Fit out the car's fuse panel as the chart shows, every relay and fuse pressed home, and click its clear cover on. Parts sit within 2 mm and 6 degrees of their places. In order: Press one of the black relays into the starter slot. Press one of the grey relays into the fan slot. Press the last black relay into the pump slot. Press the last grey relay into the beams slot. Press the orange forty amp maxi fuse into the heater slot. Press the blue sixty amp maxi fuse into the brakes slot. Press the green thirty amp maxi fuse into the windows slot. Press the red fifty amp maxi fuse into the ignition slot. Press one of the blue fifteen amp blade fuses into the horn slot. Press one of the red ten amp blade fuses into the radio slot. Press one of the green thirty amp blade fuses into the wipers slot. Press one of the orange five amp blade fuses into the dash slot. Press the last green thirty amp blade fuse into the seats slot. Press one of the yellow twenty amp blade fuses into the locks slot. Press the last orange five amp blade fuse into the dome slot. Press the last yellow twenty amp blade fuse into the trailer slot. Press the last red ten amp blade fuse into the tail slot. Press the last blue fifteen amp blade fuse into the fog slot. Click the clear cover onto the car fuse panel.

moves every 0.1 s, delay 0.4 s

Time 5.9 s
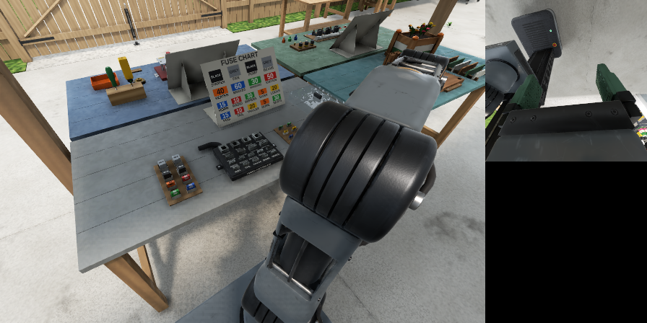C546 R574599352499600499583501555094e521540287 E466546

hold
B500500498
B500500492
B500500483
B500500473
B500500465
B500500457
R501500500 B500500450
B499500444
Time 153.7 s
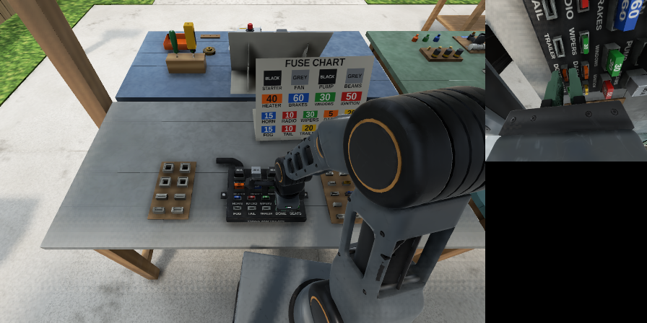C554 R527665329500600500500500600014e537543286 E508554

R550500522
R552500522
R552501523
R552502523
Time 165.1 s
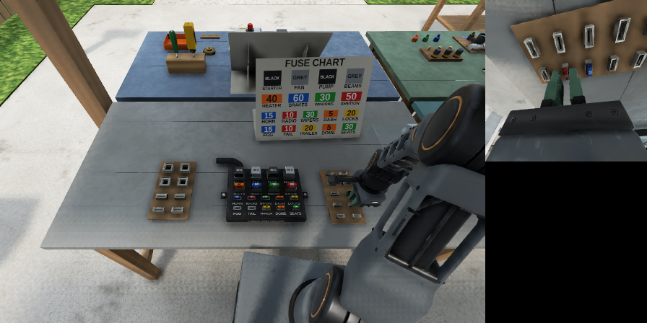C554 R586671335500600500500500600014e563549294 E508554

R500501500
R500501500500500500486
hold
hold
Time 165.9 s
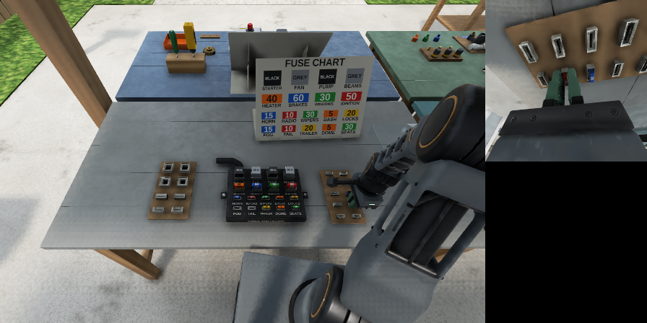C554 R586674335500600500500500600010e565551296 E508554

hold
R500494500
R499488500
R495481499
R488477499
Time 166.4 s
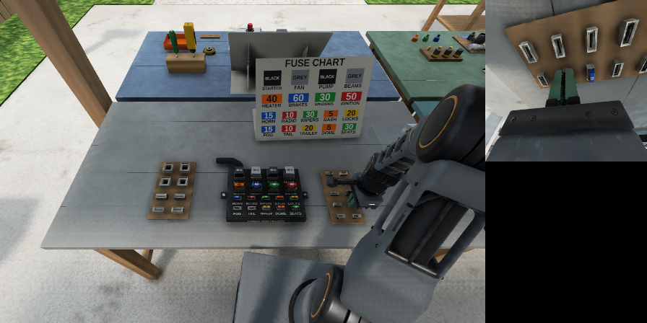C554 R586674335500600500500500600004e565551297 E508554

R475476498
R463479497
R454487497
R448494497
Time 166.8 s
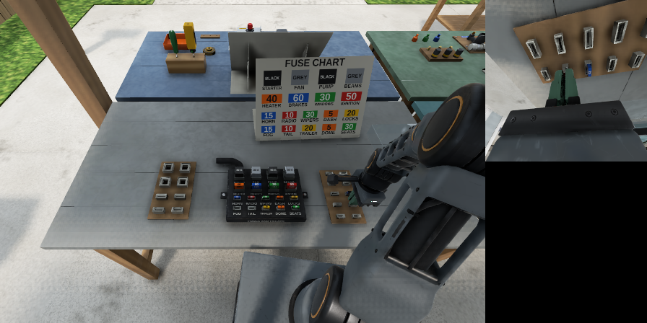C554 R585668334500600500500500600004e562549293 E508554

R445498496
R444500496
R445501496
R445501496
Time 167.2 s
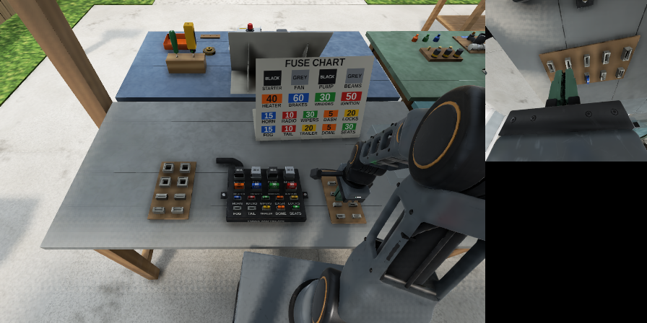C554 R569661333501600500500500600004e553543286 E508554

R445500496
R445500496
R445500496500500502500
R445501496
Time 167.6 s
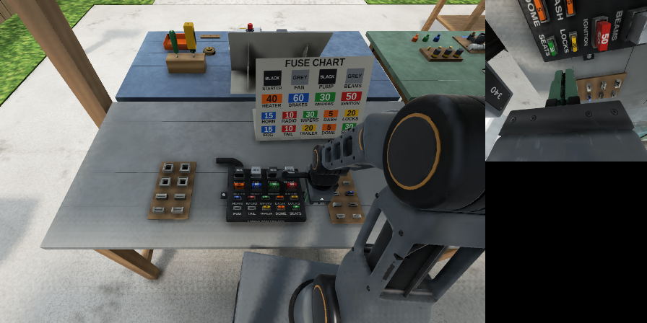C554 R546660332501600500500500600004e544541282 E508554

R449503496
R454506497
R466508498
R479508499
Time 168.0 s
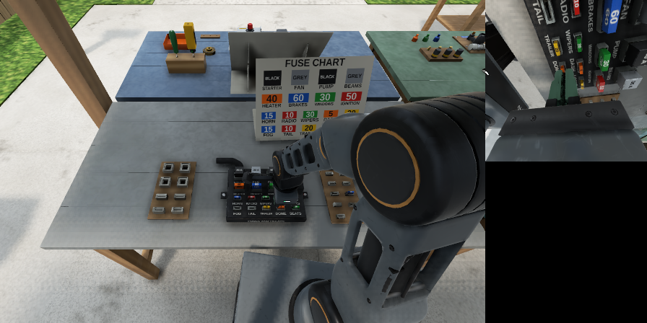C554 R523660330501600500500500600004e537541282 E508554

R490506500
R497503500
hold
hold
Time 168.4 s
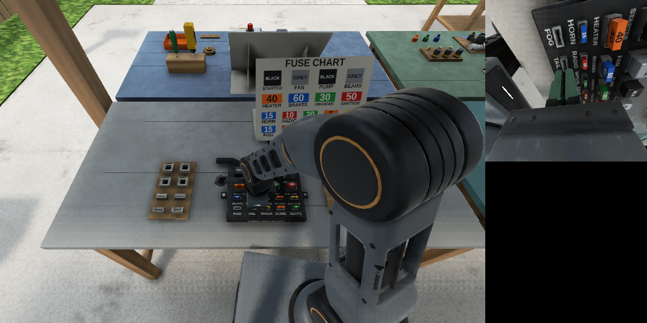C554 R506663328500600500500500600004e529543284 E508554

hold
hold
hold
R500502501
R500504501
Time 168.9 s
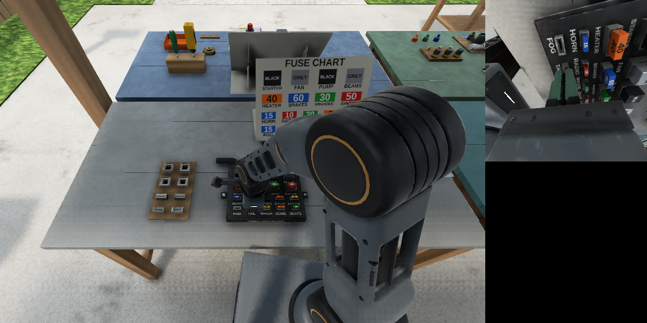C554 R505664328500600500500500600004e528544286 E508554

R500507500
R500508500
R500511500
R500514500
R500517500
R500520500
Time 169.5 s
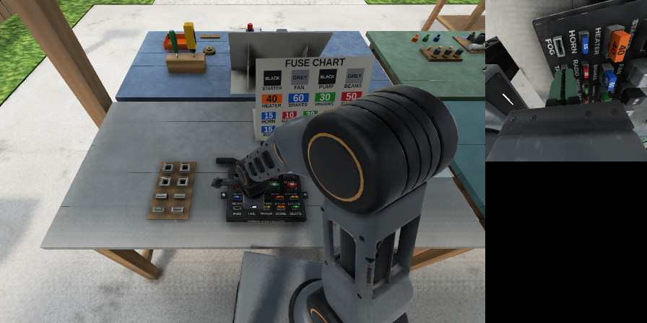C554 R505665329500600500500500600004e527545287 E508554

hold
R501513500
R501506500
R500499500
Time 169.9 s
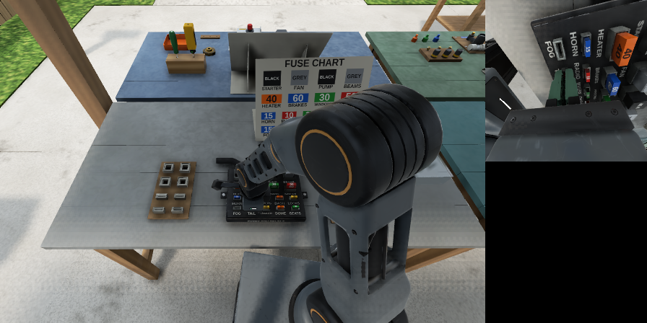C554 R504668329500600501500499600004e525546290 E508554

R500497500
hold
hold
R500497500500500500510
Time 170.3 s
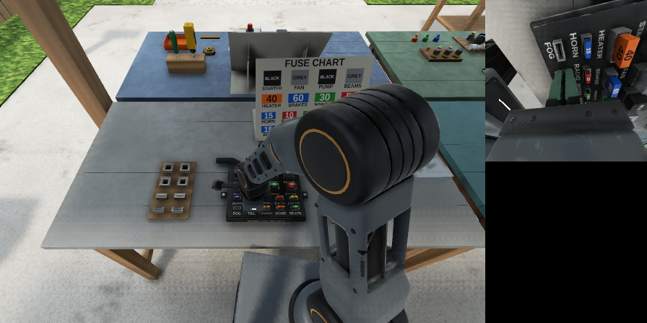C554 R504668329500600500500500600004e526546290 E508554

hold
hold
hold
R501499500
hold
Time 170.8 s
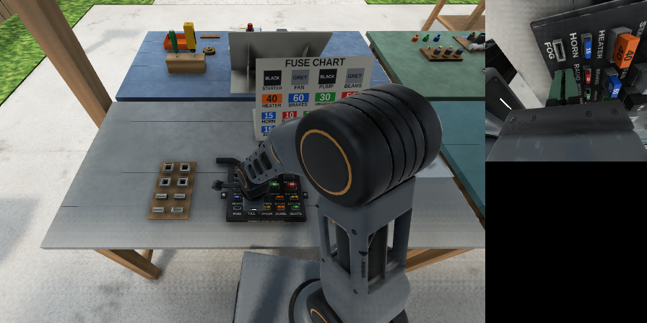C554 R504668328500600500500500600004e526546289 E508554

R500500500
R500497500
R501494500
R505491501
R510491501
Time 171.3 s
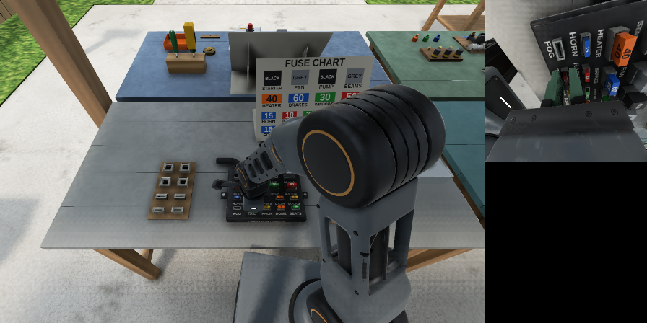C554 R505667329500600500500500600014e526546289 E508554

R521493504
R533497507
R544500509500500499500
R549500509
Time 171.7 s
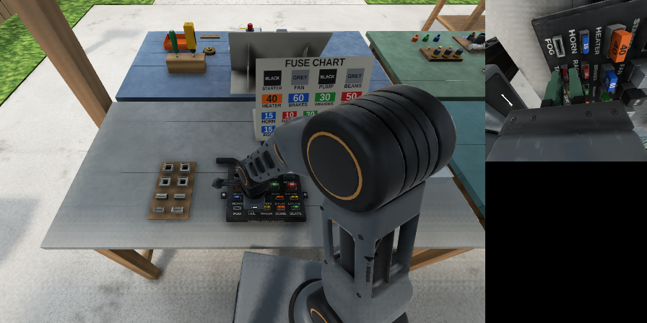C554 R505665329500600500500500600014e528544287 E508554

R551500510
R552500510
R553501510
R553501510
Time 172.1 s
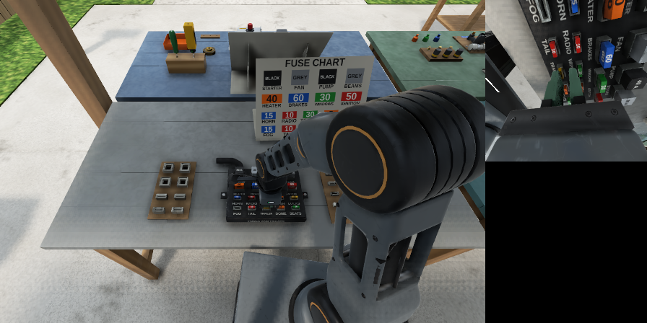C554 R518663331500600500500500600014e533543286 E508554

R552500511
R552500511
R552501510
R552503510
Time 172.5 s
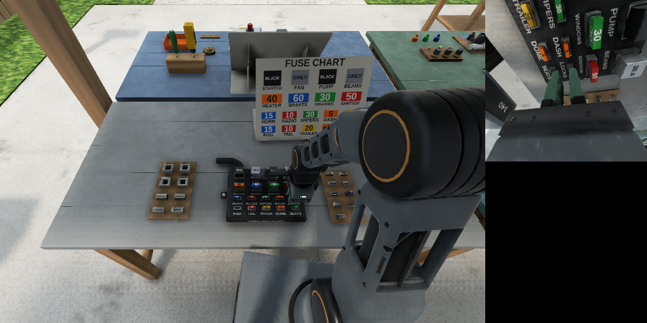C554 R540663335499600500500500600014e542543287 E508554

R552507510
R551512510
R543514509
R532512507
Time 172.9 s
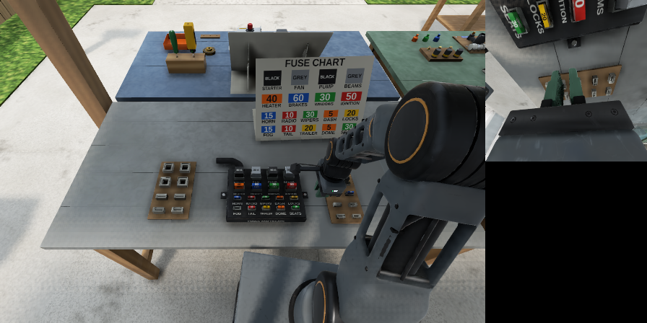C554 R558663339499600500500500600014e550545291 E508554

R519508504
R509504502500500499500
R503502501
hold
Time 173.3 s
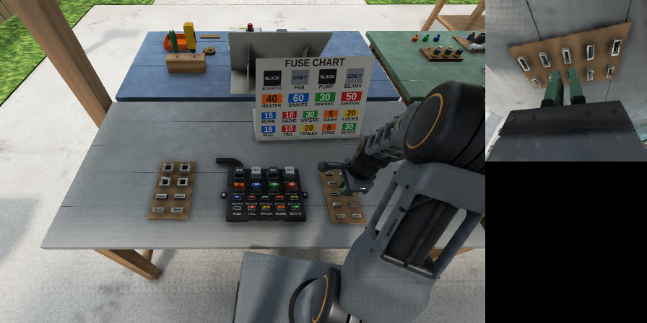C554 R581667344499600500500500600014e560550297 E508554

hold
hold
hold
R500504500
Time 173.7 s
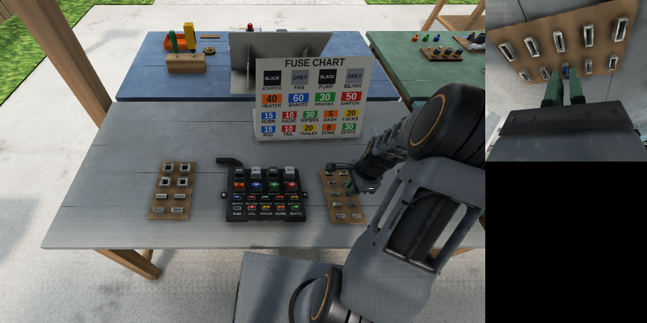C554 R586670345500600500500500600014e563552299 E508554

R500508500
R500510500
R500508500
R500505500
hold
R500501500
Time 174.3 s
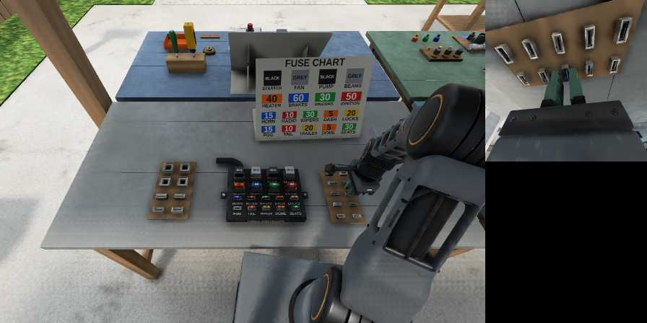C554 R586672345500600500500500600014e564553300 E508554

R500501500500500500486
hold
hold
hold
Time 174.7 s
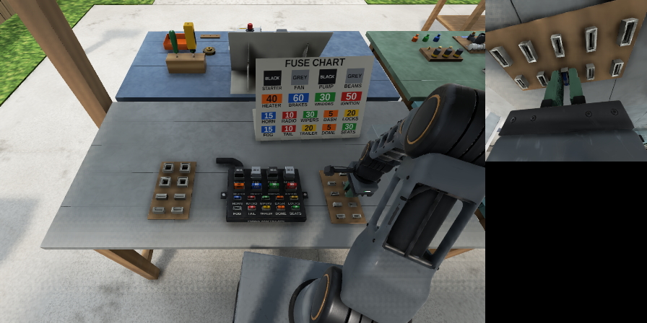C554 R586674345500600500500500600014e565554301 E508554

hold
hold
hold
hold
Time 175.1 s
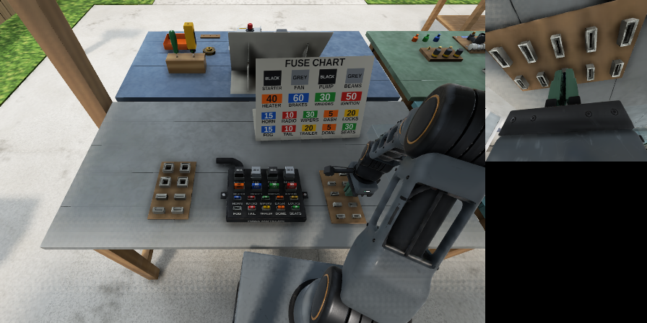C554 R586674345500600500500500600004e565554301 E508554

R500494500
R499488500
R495481499
R488476498
R475475496
R463479494
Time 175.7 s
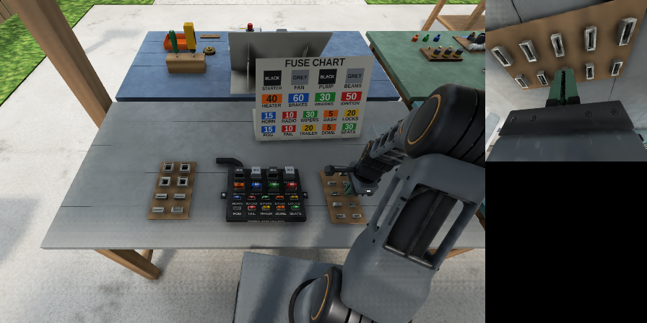C554 R586672345500600500500500600004e564554301 E508554

R454486492
R448493491
R445498491
R445500491
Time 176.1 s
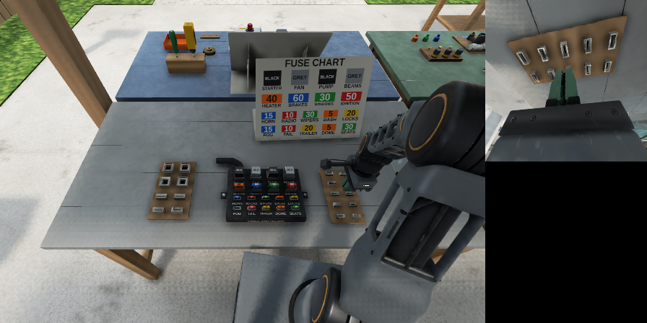C554 R579663344500600500500500600004e559548295 E508554

R445501490
R445501490
R445501491
R445500491
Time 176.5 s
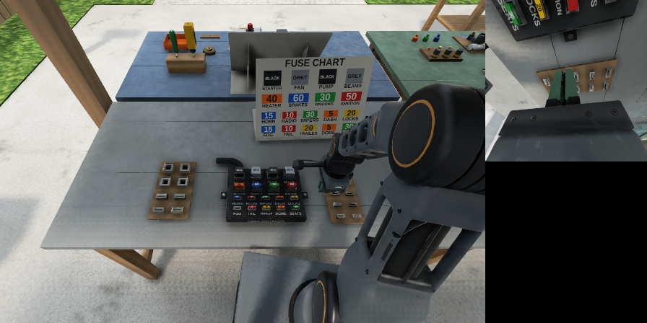C554 R557660340501600500500500600004e549544288 E508554

R445500490
R445500490
R445501491
R445501491
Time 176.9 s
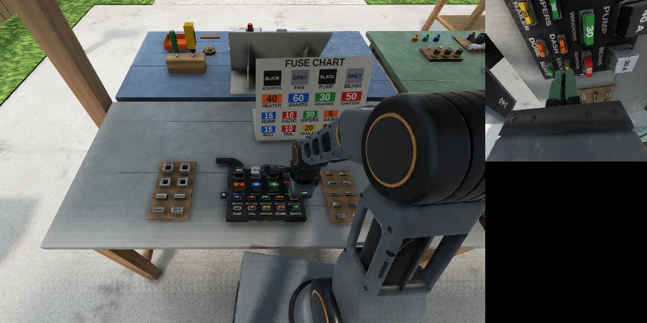C554 R534660336501600500500500600004e541542285 E508554

R448503492
R455506492
R467508495
R479508497
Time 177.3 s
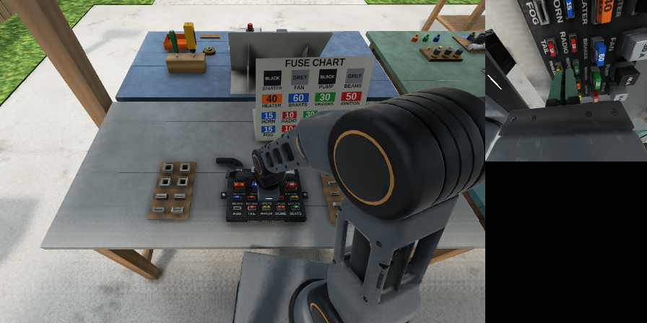C554 R511660332501600500500500600004e532543284 E508554

R489506499500500501500
hold
R500501500500500501500
hold
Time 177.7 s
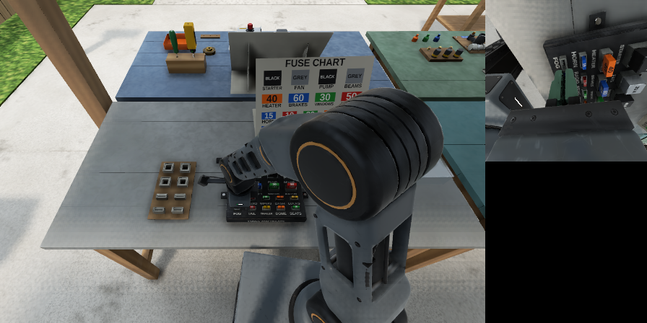C554 R496662329501600500500500600004e524545286 E508554

hold
hold
hold
R500502500
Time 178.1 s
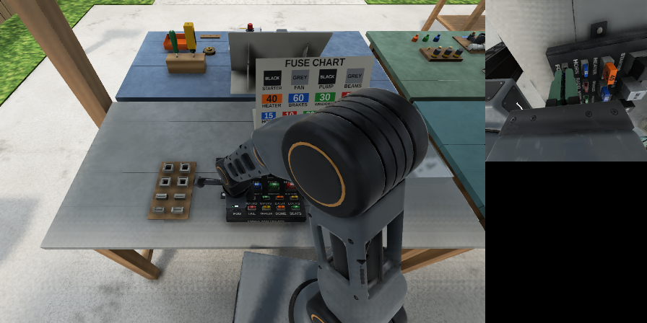C554 R493664328500600500500500600004e522546287 E508554

R501505500
R501507500
R501508500
R500511500
R500514500
R500517500
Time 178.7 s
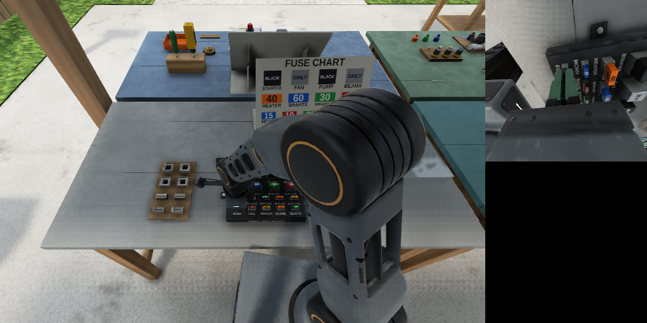C554 R493664328500600500500500600004e522546288 E508554

R500519500
hold
R501513500
R501506500
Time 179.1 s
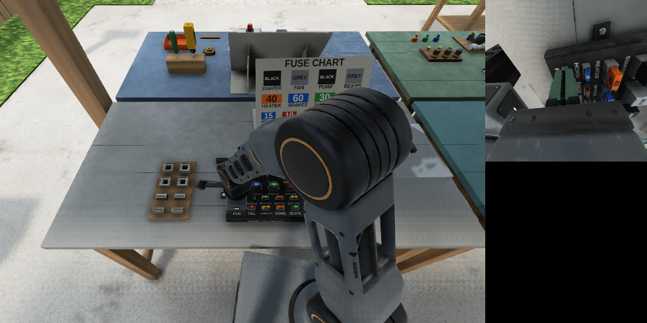C554 R493668329500600500500500600004e520547290 E508554

R500499500
R500498500
hold
hold
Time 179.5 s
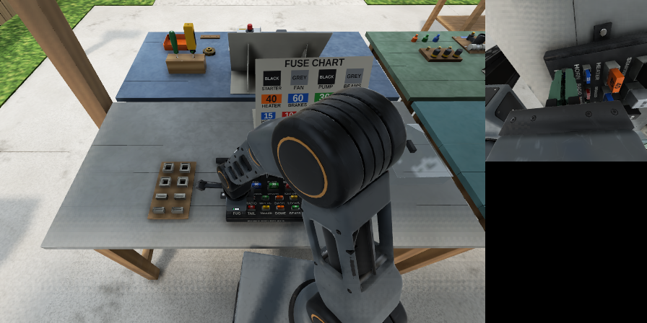C554 R493668329500600500500500600004e520548291 E508554

R500497500500500500510
hold
hold
hold
R501499500
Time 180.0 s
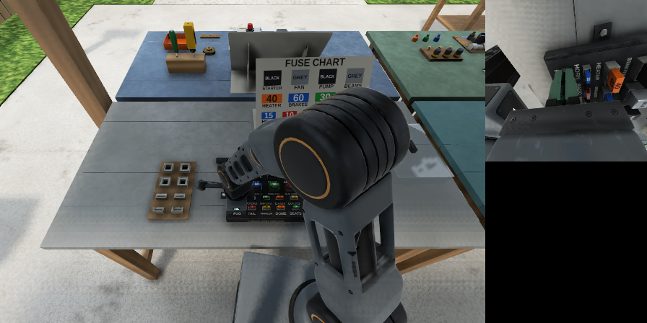C554 R494668328500600500500500600004e521548290 E508554

hold
R501498500
R500493500
R504485501500501500500
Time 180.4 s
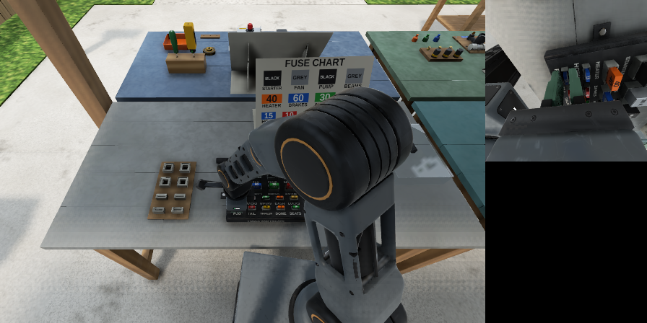C554 R493667329500600500500500600014e521547289 E508554

R512478504500503500500
R524476508501507500526
R536477513501511501500
R546482517501513501500
R551489519501514501500
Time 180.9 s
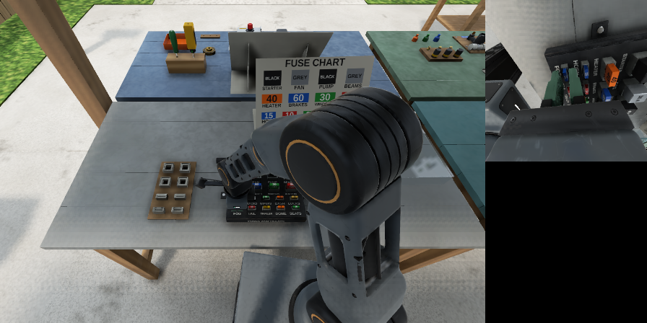C554 R494664329500600500501500600014e523546287 E508554

R553496520502515501500
R553499520502515501500
R554500520501516501500
R554501520501516501500
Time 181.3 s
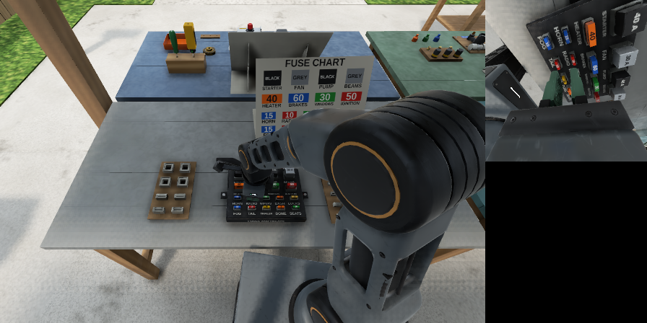C554 R508655334498600501514499599022e532542281 E508554

R554501521502515500500
R553500521502515500500
R553500520502515501500
R553501520501515501500
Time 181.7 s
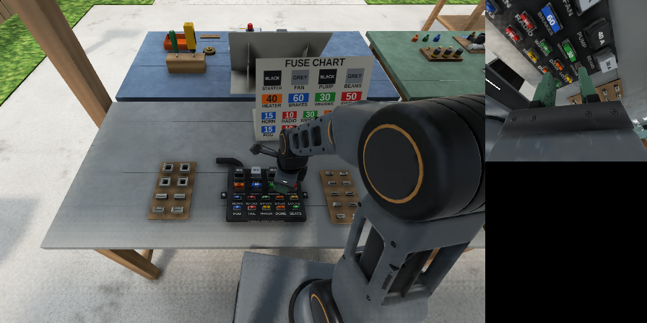C554 R530653342496600504536498593040e539541283 E508554

R554501520501515501500
R554501521502516501500
R554501520502516501500
R553500520502515501500
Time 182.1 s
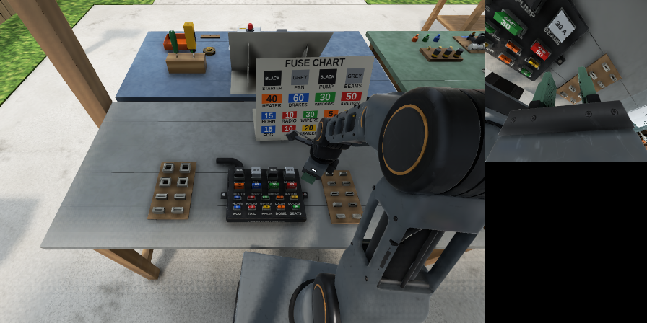C554 R552653350496600507556497583040e547543288 E508554

R553500520501515501500
R554500521501515501500
R554501520502515501500
R553501520502515501500
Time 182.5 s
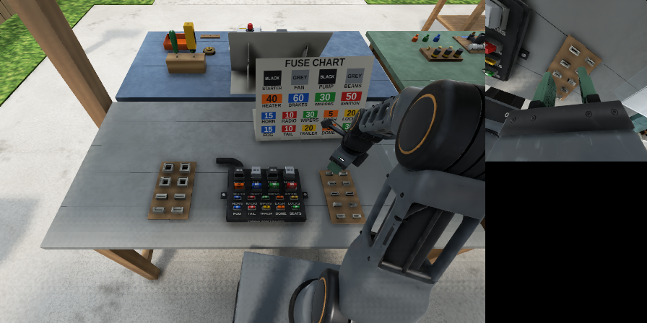C554 R575653359495599510573497568040e556547294 E508554

R553500520502516501500
R553500521502516501500
R553500520502515501500
R552501519501515501500
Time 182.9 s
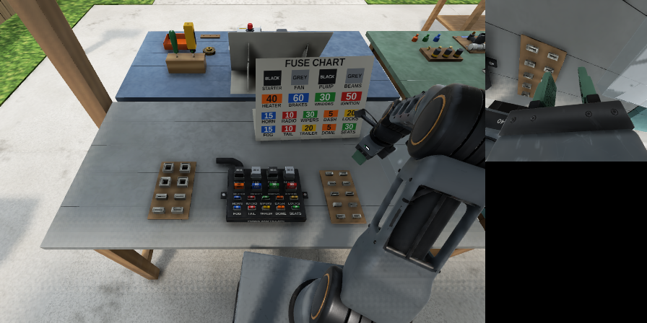C554 R597653367496599513586497551040e566554300 E508554

R552501520501515501500
R552502520502515501500
R548503518502513500500
R538505514502511500500
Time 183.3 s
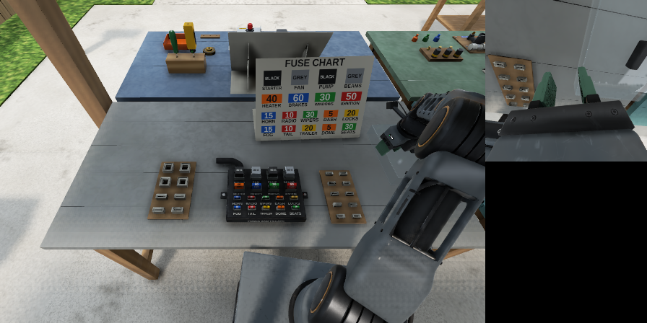C554 R620653376497599516595498530040e577565306 E508554

R525505510501508500500
R513503506
R505501503
hold
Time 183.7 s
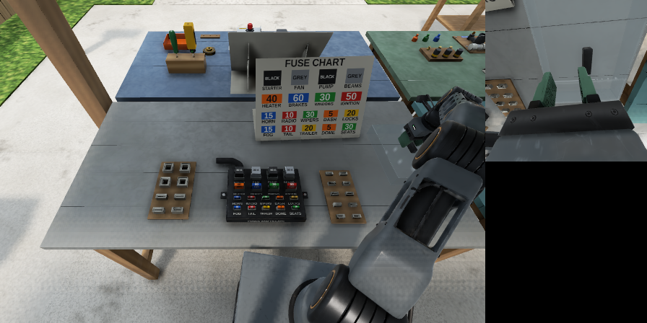C554 R641654384499598518600500509040e589583312 E508554

hold
hold
R500500500
hold
